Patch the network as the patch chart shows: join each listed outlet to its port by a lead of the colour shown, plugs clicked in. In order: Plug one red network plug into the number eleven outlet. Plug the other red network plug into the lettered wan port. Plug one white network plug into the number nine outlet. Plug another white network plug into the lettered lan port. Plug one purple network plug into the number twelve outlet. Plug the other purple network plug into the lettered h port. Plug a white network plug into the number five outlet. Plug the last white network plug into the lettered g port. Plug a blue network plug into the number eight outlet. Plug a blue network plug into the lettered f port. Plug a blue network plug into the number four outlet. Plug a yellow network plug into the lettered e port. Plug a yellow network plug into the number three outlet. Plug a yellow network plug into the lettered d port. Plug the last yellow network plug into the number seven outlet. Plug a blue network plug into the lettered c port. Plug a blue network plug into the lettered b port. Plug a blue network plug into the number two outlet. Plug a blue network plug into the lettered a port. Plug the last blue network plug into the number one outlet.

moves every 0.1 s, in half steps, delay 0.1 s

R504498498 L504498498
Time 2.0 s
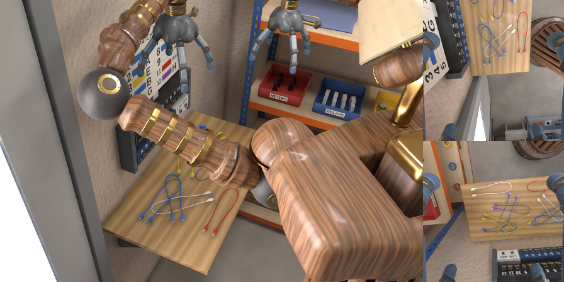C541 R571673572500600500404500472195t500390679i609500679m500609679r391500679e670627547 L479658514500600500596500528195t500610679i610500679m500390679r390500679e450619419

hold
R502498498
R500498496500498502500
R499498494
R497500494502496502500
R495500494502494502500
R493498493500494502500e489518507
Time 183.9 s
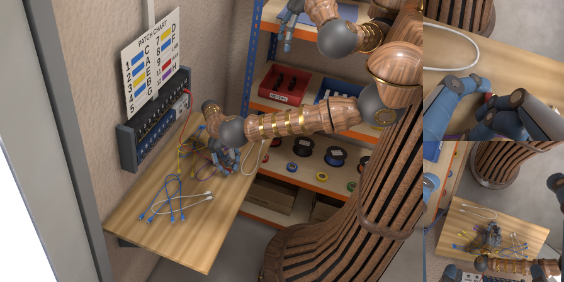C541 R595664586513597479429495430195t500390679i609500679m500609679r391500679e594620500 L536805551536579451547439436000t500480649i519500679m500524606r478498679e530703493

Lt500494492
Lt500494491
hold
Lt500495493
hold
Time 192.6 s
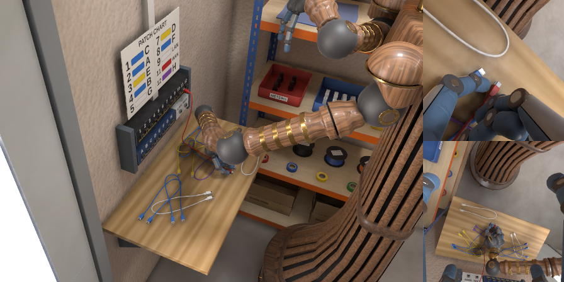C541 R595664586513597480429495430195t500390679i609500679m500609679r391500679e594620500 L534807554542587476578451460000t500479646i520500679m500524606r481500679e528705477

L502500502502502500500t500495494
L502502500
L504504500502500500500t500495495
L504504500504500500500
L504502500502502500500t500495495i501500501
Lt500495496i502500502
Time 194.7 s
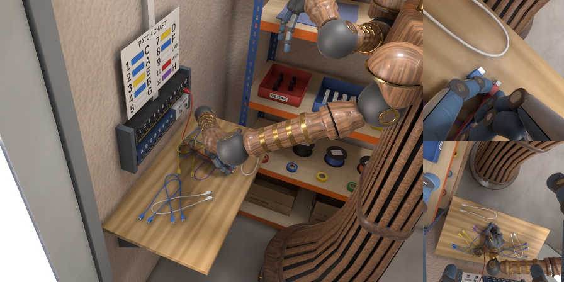C541 R595664586513597480429495430195t500390679i609500679m500609679r391500679e594620500 L534807554543588477577452458000t500479646i516500681m500524606r489500680e528706476

Lr500501499
Lt500495494r500501498
Lt500495495r502501498
Lt500495495r506500496
Lt500495495r510500495
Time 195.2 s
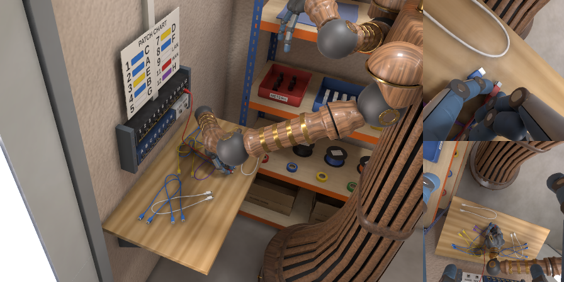C541 R595664586513597479429495430195t500390679i609500679m500609679r391500679e594620500 L534808554543588477577452458000t500479648i514500680m500525605r486501680e528706476

Lr513499494
Lt500494492r511499496
L502498500t500494491
Lr511499496
Lt500495493r512499495
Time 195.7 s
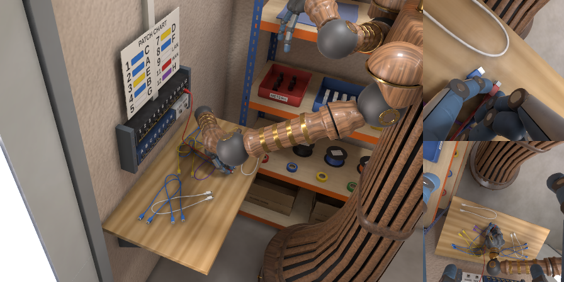C541 R595664586513597480429495430195t500390679i609500679m500609679r391500679e594620500 L534807553543588477577452458000t500479646i516500681m500524606r489500680e528706476

Lr512500493
L504500502t500495494r509500494
hold
hold
Lt500495496i496500498r501501499
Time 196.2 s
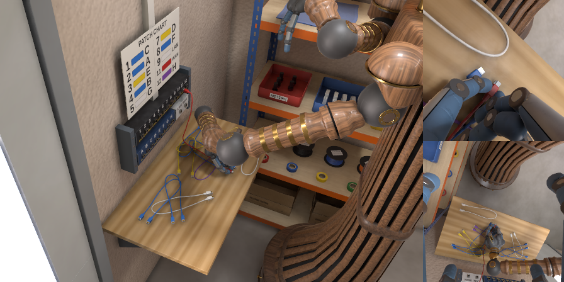C541 R595664586513597480429495430195t500390679i609500679m500609679r391500679e594620500 L534807553543588477577452458000t500479647i516500681m500525605r490499680e528706476

Lt500495495i489500496
Lt500494492r502501497
Lr504501496
Lr508501495
Li491500496r512500494
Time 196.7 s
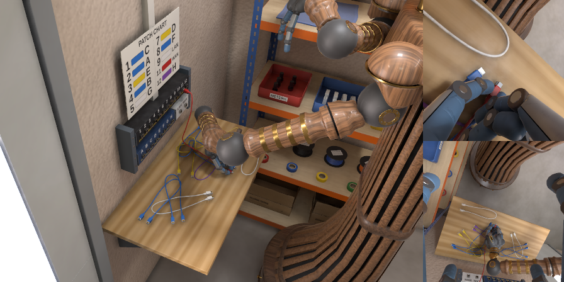C541 R595664586513597479429495430195t500390679i609500679m500609679r391500679e594620500 L534807554543588477577452458000t500479646i513501681m500524605r486501680e528706476

Lt500495494r512499495
hold
hold
L504494502
L504490502
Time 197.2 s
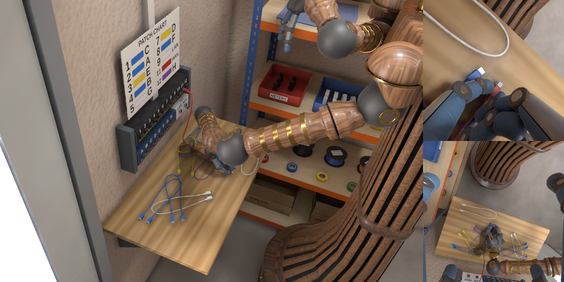C541 R595664586513597480429495430195t500390679i609500679m500609679r391500679e594620500 L534807554543588477577452458000t500479647i513501681m500525605r487500680e528706476

L502486500
L502482500
L504482504
L509484509
L515490515
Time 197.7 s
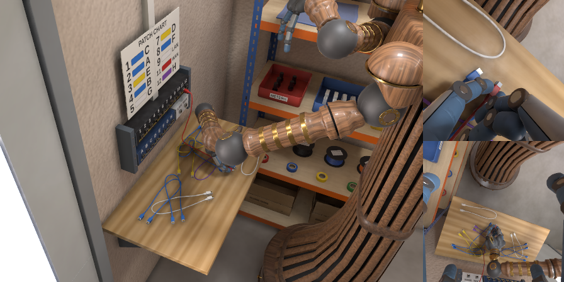C541 R595664586513597480429495430195t500390679i609500679m500609679r391500679e594620500 L534804554542588477577452458000t500479646i513500681m500524605r487500680e527704475

L522496518
L524498520
L522498520
L517498515
L513500511
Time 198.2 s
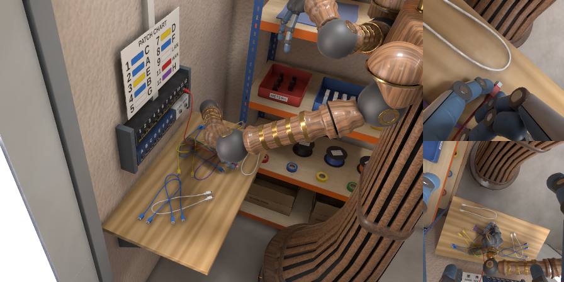C541 R595664586513597479429495430195t500390679i609500679m500609679r391500679e594620500 L539803559542588477577452458000t500479647i513500681m500525605r487500680e528704479

L509500507
hold
L502498500
hold
hold
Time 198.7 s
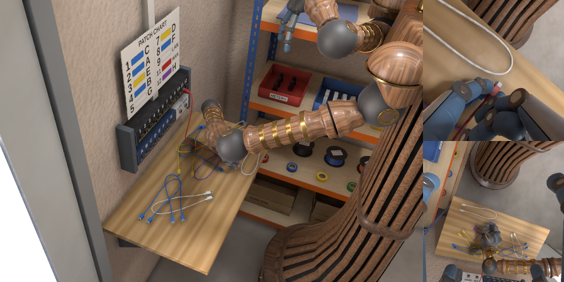C541 R595664586513597480429495430195t500390679i609500679m500609679r391500679e594620499 L541803560543588477577452458000t500479646i513500681m500524605r487500680e528704480

L500496504
L497496508
L495500510
L497502510
L501504506
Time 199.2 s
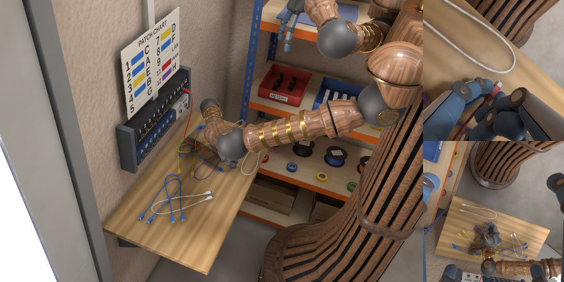C541 R595664586513597480429495430195t500390679i609500679m500609679r391500679e594620500 L539803561543588477577452458000t500479647i513500681m500525605r487500680e528704481

L502504502
L502502500
hold
hold
Lt500495493i508499501r501500500
Lr501500500
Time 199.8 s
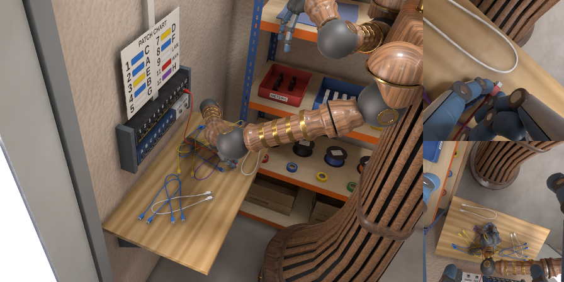C541 R595664586513597480429495430195t500390679i609500679m500609679r391500679e594620499 L539804562543588477577452458000t500479646i513500681m500524605r487500680e528704482

Lt500495494i508499501r500500499
Li508500501
Lt500495495i501500498r497500499
Lt500495496i496500497r496500500
Lt500495495
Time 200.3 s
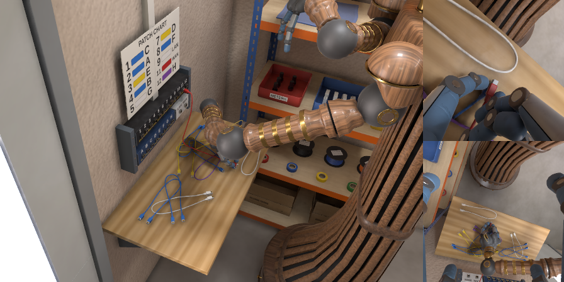C541 R595664586513597479429495430195t500390679i609500679m500609679r391500679e594620500 L539804562543588477577452458000t500479647i523499682m500525605r487500679e528704482

Lt500494492i496501498r497500500
hold
hold
Li499500500
hold
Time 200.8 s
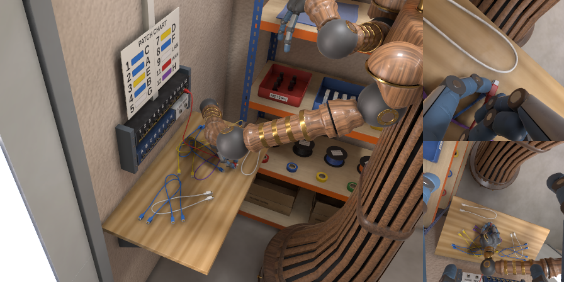C541 R595664586513597479429495430195t500390679i609500679m500609679r391500679e594620500 L539804562543588477577452458000t500479646i518500679m500524605r483500679e528704482

L502498502500498500500t500495494
L502500502498494496500
L500502500495490490500t500495495
L498506502495486486500t500495496
L498508502493482485500t500495495
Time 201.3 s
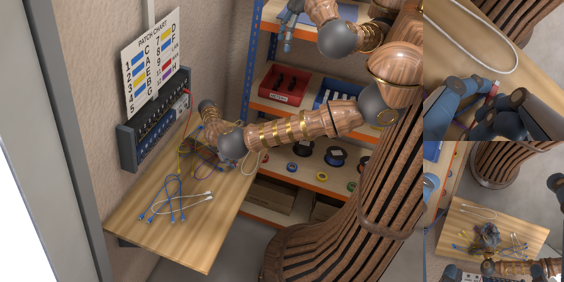C541 R595664586513597480429495430195t500390679i609500679m500609679r391500679e594620500 L539804562547586478577448462000t500479648i517500679m500525605r483500679e529705483

L500506502493482487500t500494492
L500504502495488490500
L500500500497494494500t500495492
hold
Lt500495493
